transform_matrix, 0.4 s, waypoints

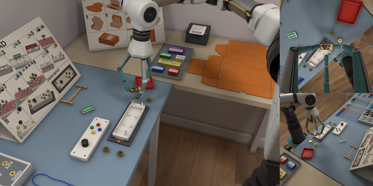R 508 -125 885, 3 12 -99, -98 -21 -5, 47, tips 0 -33 199, 28 18 199, -20 11 198. Base. Camera 197 564 1470, 31 -72 -62, -92 -40 1
matrix: 0.216 -0.976 0.027 0.508 -0.970 -0.212 0.122 -0.125 -0.113 -0.053 -0.992 0.885; gripper: 0.047; thumb: 0.000 -0.033 0.199; index: 0.028 0.018 0.199; middle: -0.020 0.011 0.198
base: 0.000 0.000 0.000

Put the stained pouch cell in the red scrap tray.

matrix: -0.542 -0.838 0.056 0.540 -0.812 0.540 0.221 -0.231 -0.215 0.074 -0.974 0.873; gripper: 0.032; thumb: 0.000 -0.028 0.198; index: 0.023 0.009 0.197
